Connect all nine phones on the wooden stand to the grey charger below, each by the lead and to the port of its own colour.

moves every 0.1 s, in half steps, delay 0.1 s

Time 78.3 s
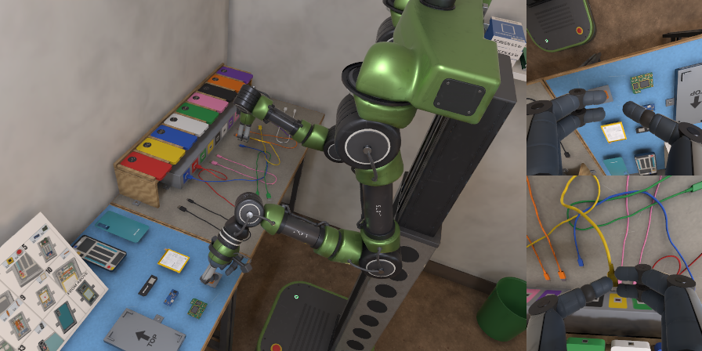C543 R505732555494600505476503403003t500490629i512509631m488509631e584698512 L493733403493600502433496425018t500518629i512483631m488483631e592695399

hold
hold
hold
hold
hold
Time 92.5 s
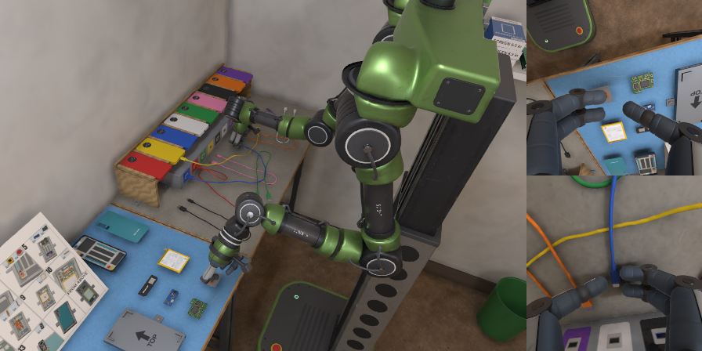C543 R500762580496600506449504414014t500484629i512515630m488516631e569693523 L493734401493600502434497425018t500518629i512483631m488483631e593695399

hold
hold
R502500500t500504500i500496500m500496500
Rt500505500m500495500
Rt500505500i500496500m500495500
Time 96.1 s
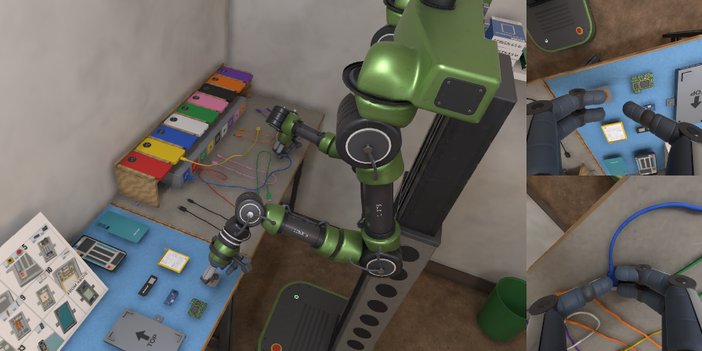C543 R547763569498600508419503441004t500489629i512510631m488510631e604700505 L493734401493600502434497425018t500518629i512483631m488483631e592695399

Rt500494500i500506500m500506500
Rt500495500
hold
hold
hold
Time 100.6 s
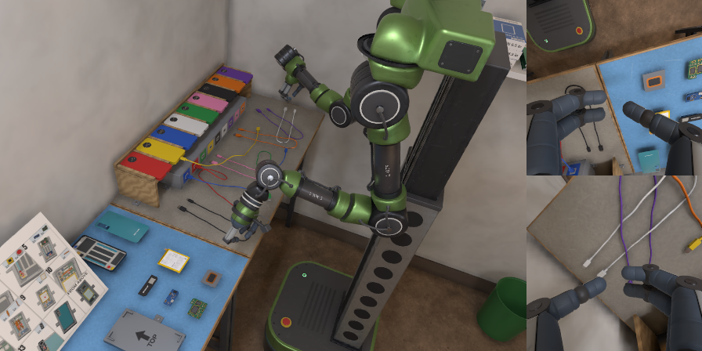C543 R553734636498600507421503438018t500482629i512517631m488517631e596696557 L505733433492600502433496425018t500518629i512483631m488483631e604695430

hold
hold
hold
hold
hold
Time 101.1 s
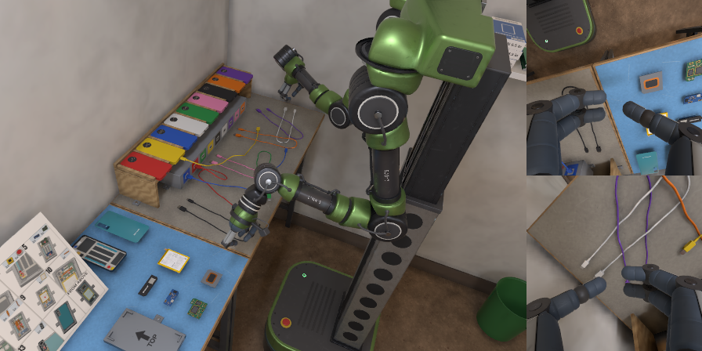C543 R553734634499600508421504438018t500482629i512517631m488517631e596696556 L504734431493600502433497425018t500518629i512483631m488483631e604695428

hold
hold
hold
R474508507
R445524520
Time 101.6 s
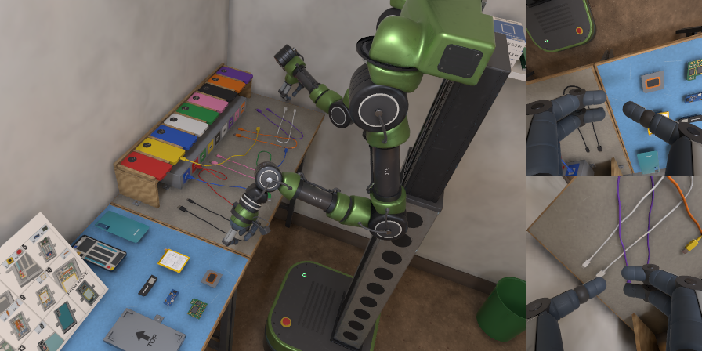C543 R552734635499600508421504439018t500482629i512517631m488517631e596696557 L505734431493600502433497425018t500518629i512483631m488483631e604695429

R411538533
R391548538
R381554542
R379558540
R395566535
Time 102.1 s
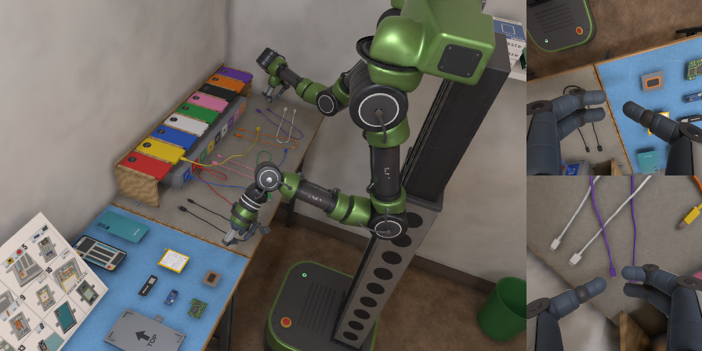C543 R531744643499600507421504439018t500482629i512517631m488517631e580688569 L504734432493600502433497425018t500518629i512483631m488483631e604695429

R417572527502498502500
R451574514
R478566505
R496544500
R500522498
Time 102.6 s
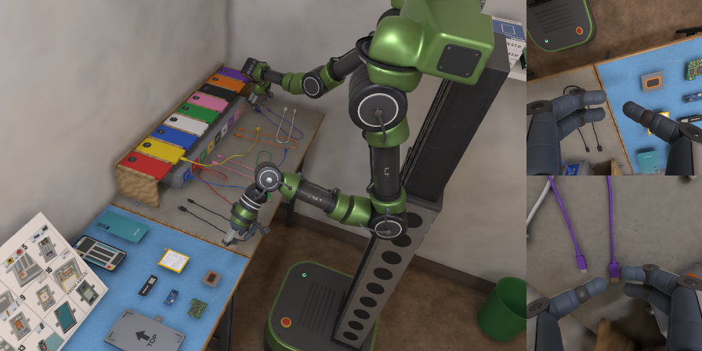C543 R519758647499600508422504438018t500482629i512517631m488517631e569678576 L504734431493600502433497425018t500518629i512483631m488483631e604695429

hold
R502500498
hold
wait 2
R502508500500504500500
R504516502500506500500
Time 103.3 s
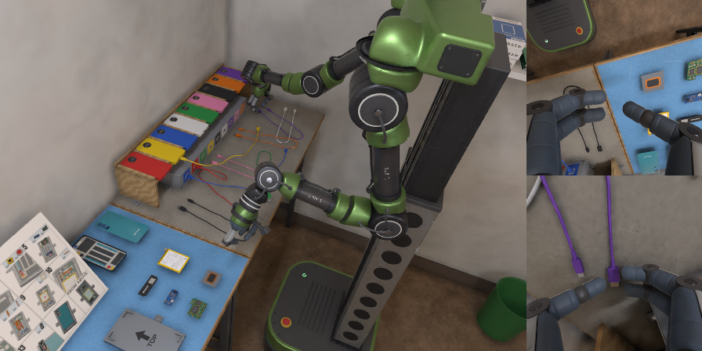C543 R520760647498600508421504438018t500482629i512517631m488517631e568678577 L505734431493600502433497425018t500518629i512483631m488483631e604695429

R504518502
R502516500
R502510498
hold
hold
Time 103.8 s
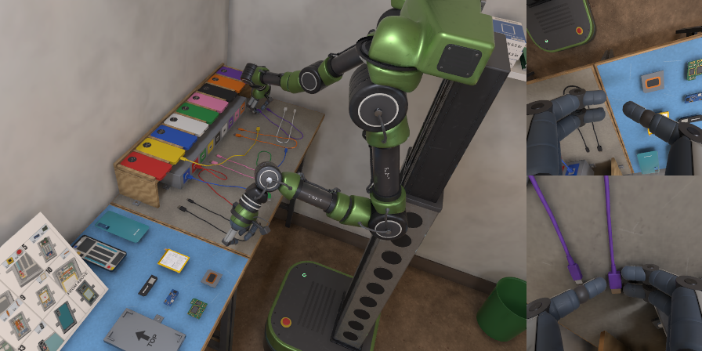C543 R520763647499600508420504440018t500482629i512517631m488517631e567676579 L505734431493600502433497425018t500518629i512483631m488483631e604695429

Rt500504501i500496500m500496500
Ri500495500m500495500
Rt500505500i500495500m500495500
Rt500505500i500495500m500495500
Rt500504497i500497498m500497498
hold
R502500498t500503497
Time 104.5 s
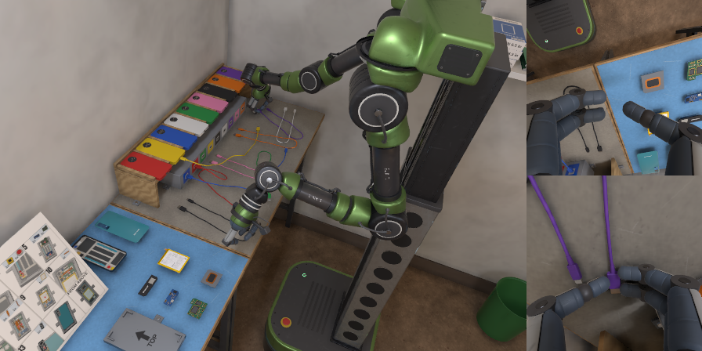C543 R520763647499600508420504440008t500487629i512512631m488513631e567676579 L505734431493600502433497425018t500518629i512483631m488483631e604695429

Rt500503499i500497499m500498499
Rm500497499
Rt500504499i500496499
Rm500496498
hold
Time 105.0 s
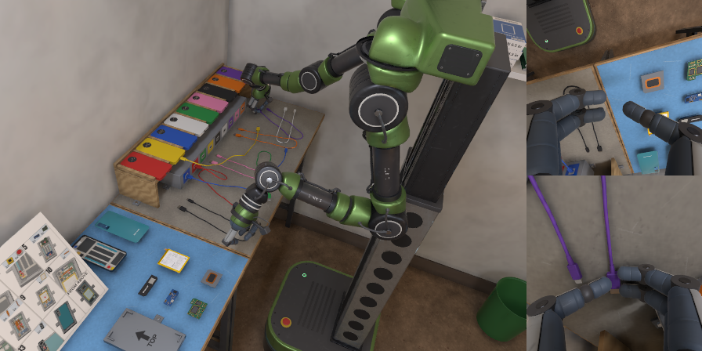C543 R520763647499600508420504440007t500488628i512512631m488512630e566676579 L505734431493600502433497425018t500518629i512483631m488483631e604695429

Rt500505498i500495498m500495498
R504492498500502500500
R508474500500504500500t500506497i500494497
R522458509500512500500t500507496i500494497m500494497
R543448519500522500500
R565458528498534500500t500508495i500493496m500493497
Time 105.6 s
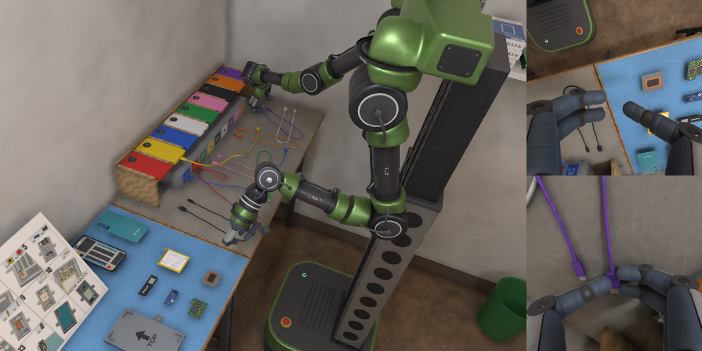C543 R521759648499600508418504443007t500488629i512512631m488512630e569678578 L504734432493600502433497425018t500518629i512483631m488483631e604695429

R579476533498542500500
R583502533500546500500t500510494i500492496m500493496
R579524531500544500500
R565538524500534500500
R544544513500522500500t500511493i500491495m500492496
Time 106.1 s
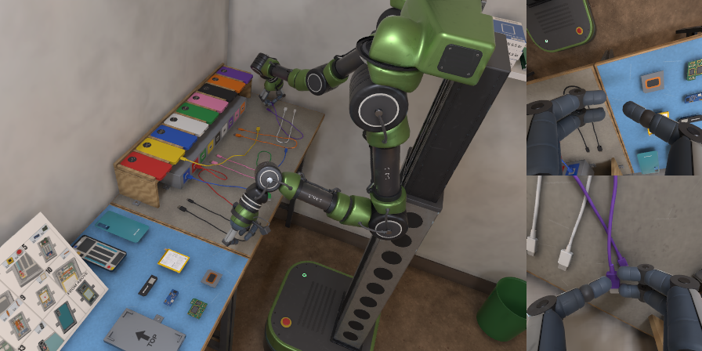C543 R537757655501600507405503469007t500488629i512512631m488512630e574678583 L505734431493600502433497425018t500518629i512483631m488483631e604695429

R524536505500512500500t500506497i500495498m500496498
R510520500t500500501i500499500m500499500
Rt500498500i500502500m500502500
Rt500497500i500503500m500503500
Rt500495500i500504500m500504500
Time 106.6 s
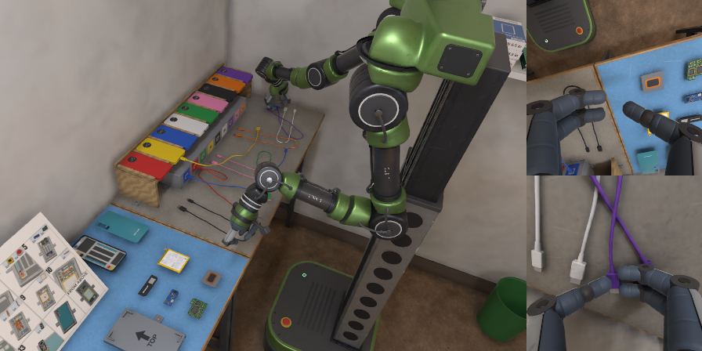C543 R541763656502600507403503476009t500487628i512513631m488513630e574675586 L505734431493600502433497425018t500518629i512483631m488483631e604695429

Rt500493501i500505500m500505500
Rt500493501i500505500m500504500
Rt500496501i500505500
Rt500499500
hold
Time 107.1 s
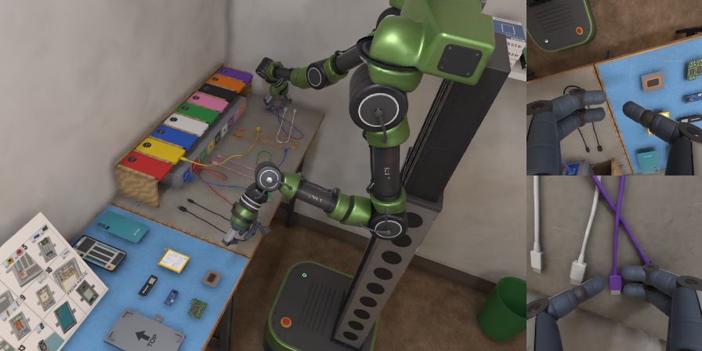C543 R541763656501600507403503476021t500480629i512518630m488518631e574675586 L505734432493600502433497425018t500518629i512483631m488483631e604695429

R500492498i500503501
R500482498
R500478498
R502482498i500499500
Ri500498500
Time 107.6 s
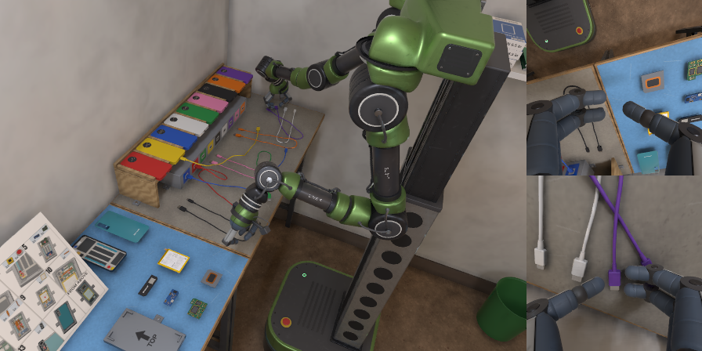C543 R541761656501600507403503476022t500480629i512521631m488518631e575677585 L505734432493600502433497425018t500518629i512483631m488483631e604695429

hold
hold
hold
R492482488500496500500t500501499i500499499m500499499
R483466473500488500500t500504498i500497499m500497499
R466456447500476500500t500502499i500498499m500499499
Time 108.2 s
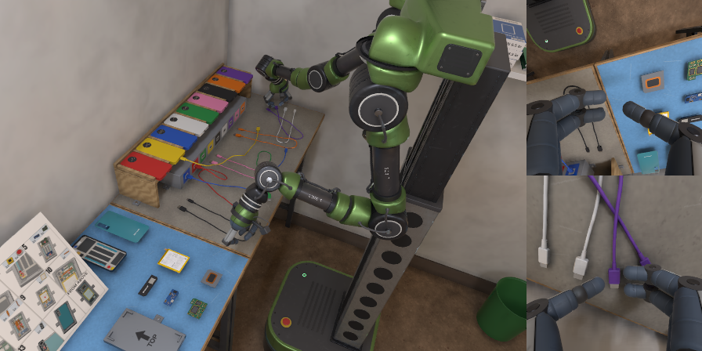C543 R539758655501600507404503474019t500481628i512518630m488517630e575678582 L505734432493600502433497425018t500518629i512483631m488483631e604695429

R449458422502464500500t500504498i500496499m500496499
R435464404502456500500t500499502i500500501m500501501
R430472394500452500500m500501501
R428478392500450500500t500498502
R428484392500450500500
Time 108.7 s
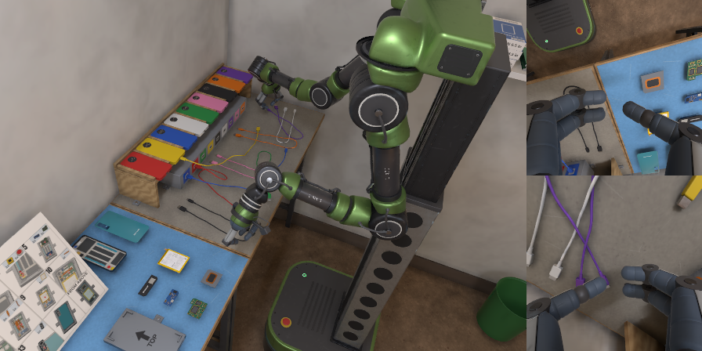C543 R527751637499600508415504447018t500482630i512517631m488517630e578687567 L505734431493600502433497425018t500518629i512483631m488483631e604695429

R428488392500450500500
R428490392500450500500
R428490394500450500500
R428492394500448500500
R426494393500448500500
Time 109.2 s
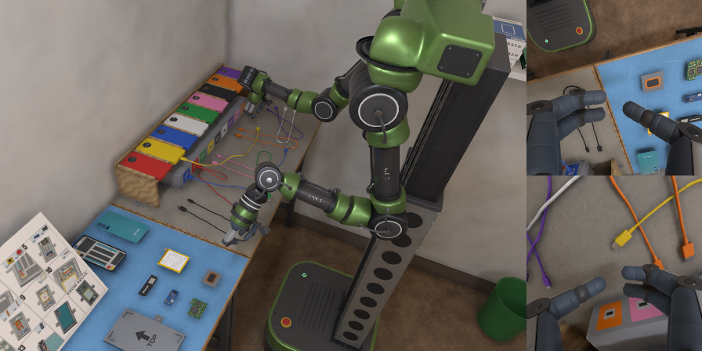C543 R511749615497600508440504420018t500482630i512517631m488517630e578691555 L504734431493600502433497425018t500518629i512483631m488483631e604695429

R430500394500450502500
R437516406498456502500
R448534424498464502500
R468550451
R485556475500488500500
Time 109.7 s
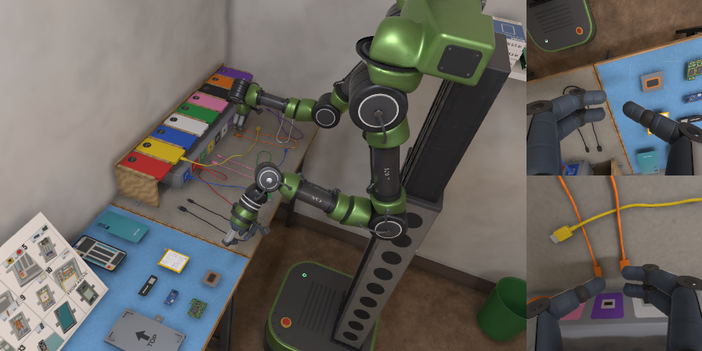C543 R499754597495600506465504406018t500482630i512517631m488517630e577692549 L504734431493600502433497425018t500518629i512483631m488483631e604695429

R496542492
hold
hold
hold
hold
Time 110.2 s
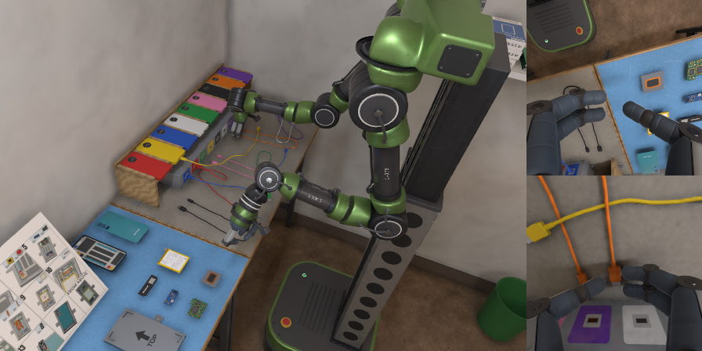C543 R498759596495600506467504406018t500482630i512517631m488517630e576691549 L504734431493600502433497425018t500518629i512483631m488483631e604695429

R502508498500498502500
R502516498498496502500
R502520498
R502518500
hold
hold
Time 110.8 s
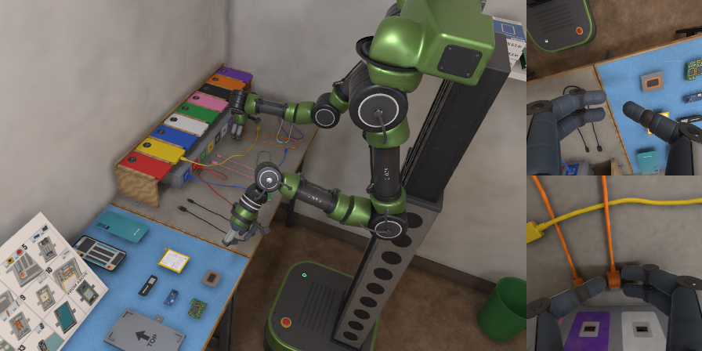C543 R498763596494600505469503405018t500482630i512517631m488517630e577692549 L504734431493600502433497425018t500518629i512483631m488483631e604695429

R500500500
Rt500504500i500496500m500496500
Rt500505500i500495500m500495500
Rt500505500i500495500m500495500
Rt500505500i500495500m500495500
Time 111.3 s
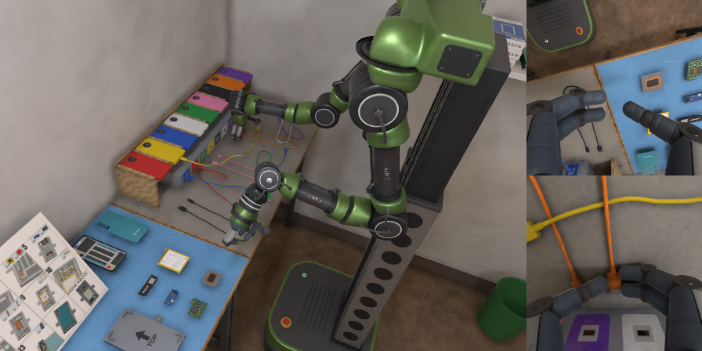C543 R498763596494600505469503405011t500485630i512513631m488514631e576691549 L504734431493600502433497425018t500518629i512483631m488483631e604695429

Rt500504498i500497498m500498499
Rm500498498
Rt500503497
Rt500503498i500496498m500497499
Rt500503499
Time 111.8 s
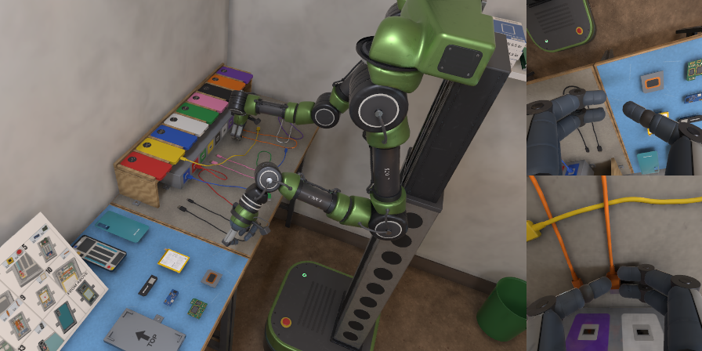C543 R498763596494600505469503405007t500488628i512512630m488512630e576691549 L504734431493600502433497425018t500518629i512483631m488483631e604695429

Rm500497499
Rt500504498i500496498m500496498
Ri500495498
hold
R504492500t500505497m500495497
R506478498
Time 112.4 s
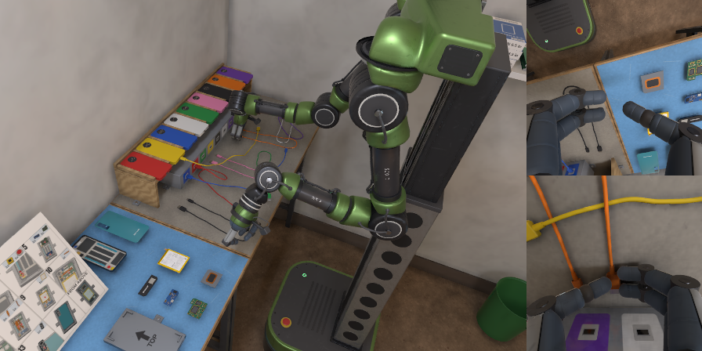C543 R498763596494600505469503405007t500488628i512512631m488512630e576691549 L504734431493600502433497425018t500518629i512483631m488483631e604695429

R514456498t500507497i500494497m500494497
R528436499
R543432519500502500500
R554446552500504498500t500509495i500493497m500493497
R557464584500506498500t500509494i500492496m500492496
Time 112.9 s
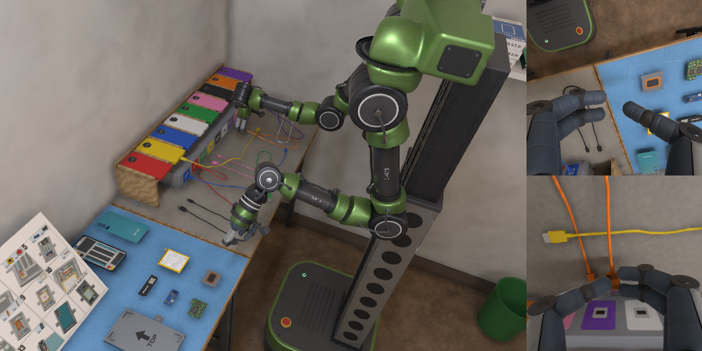C543 R504752598494600505468503405007t500488629i512512630m488512630e582694548 L505734431493600502433497425018t500518629i512483631m488483631e604695429

R555480606498506496500
R550490616498506498500t500510493i500491496
R542498619498506498500
R528508615500506498500t500512492i500491495m500491495
R509516604
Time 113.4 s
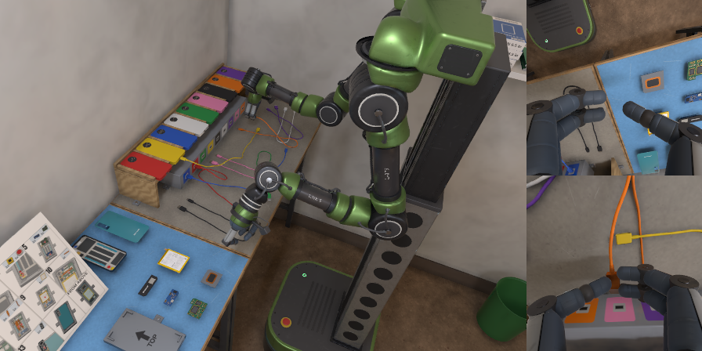C543 R513750621496600504464502407007t500488629i512512631m488512630e582692557 L504734431493600502433497425018t500518629i512483631m488483631e604695429

R489522584502504498500i500490494m500490494
R476526559t500513491i500489494
R475520535
R483512515t500514490m500489494
hold
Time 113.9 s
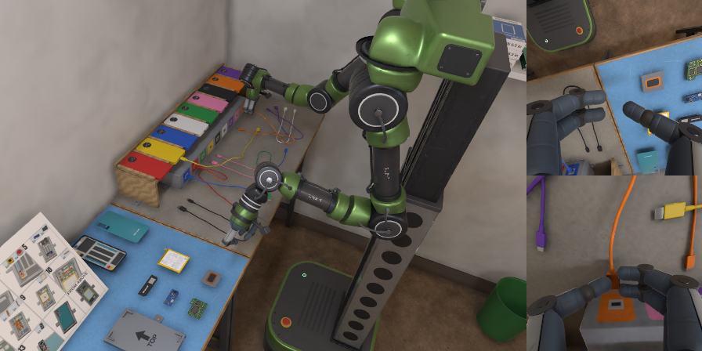C543 R509755634497600504463503407006t500488629i512512631m488512630e574686565 L504734432493600502433497425018t500518629i512483631m488483631e604695429

Rt500515489i500488493m500488493
hold
hold
R490496502t500516488i500487493m500487493
R480494505502498498500
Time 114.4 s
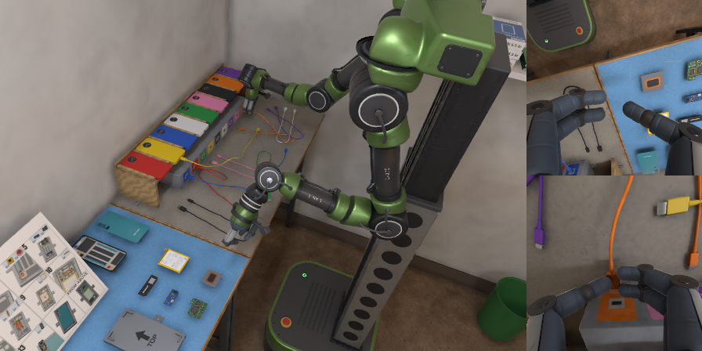C543 R508755634497600505463503407006t500488629i512512631m488512630e574686565 L505734431493600502433497425018t500518629i512483631m488483631e604695429

R476494507t500517487i500486492m500486492
R482496505
R486498504t500518486i500485491
R490498502
R492498502t500519485m500485491
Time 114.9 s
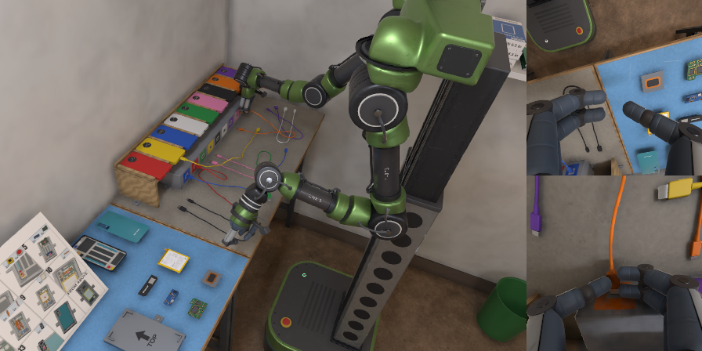C543 R505755635498600505463504407006t500488629i512512631m488512630e570683567 L505734431493600502433497425018t500518629i512483631m488483631e604695429

R490498504
R488498506t500520484i500484490m500484490
R486498506
hold
hold
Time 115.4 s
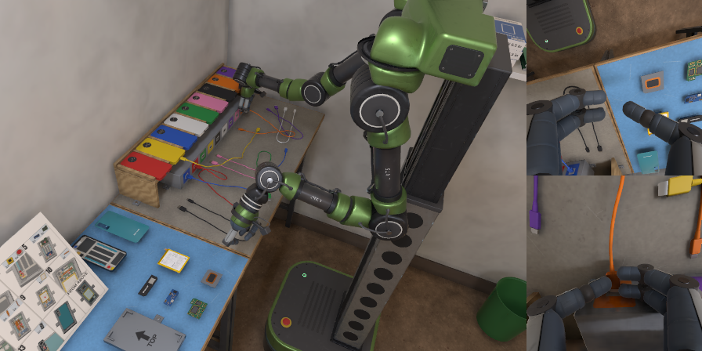C543 R504755636498600505463504407006t500488629i512512631m488512630e568682568 L505734431493600502433497425018t500518629i512483631m488483631e604695429

hold
hold
R488498504508500498500
R488498502512500496500
R490498504500500500500
R490498506484500507500
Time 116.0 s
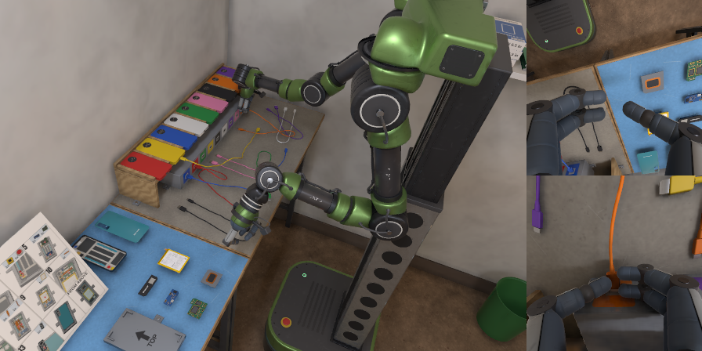C543 R504755636500600509463508407006t500488629i512512631m488512630e567682568 L505734431493600502433497425018t500518629i512483631m488483631e604695429

R490498506486500508500
R490498504498500502500
R490496504506498498500
hold
R490498504504500500500
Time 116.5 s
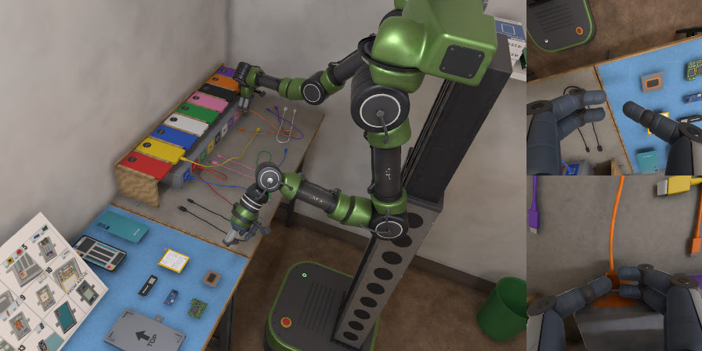C543 R504755636499600505463504407007t500488629i512512631m488512630e567681569 L505734431493600502433497425018t500518629i512483631m488483631e604695429

hold
R490498504502500502500
hold
R492498502t500511493i500491496m500491496
R498498500t500500501i500499500m500499500
R500498498t500498500i500501500m500501500
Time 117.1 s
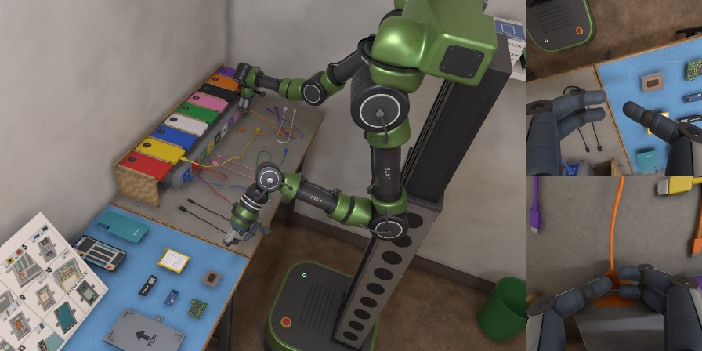C543 R504754636498600506463505407007t500488629i512512631m488512631e568682568 L505734431493600502433497425018t500518629i512483631m488483631e604695429

Rt500497500i500503500m500503500
R506500496502496506500t500496500i500504500m500504500
R516502495505488516500t500497500
R524502491507482524500i500502500m500504501
R530504489509478530500m500502500
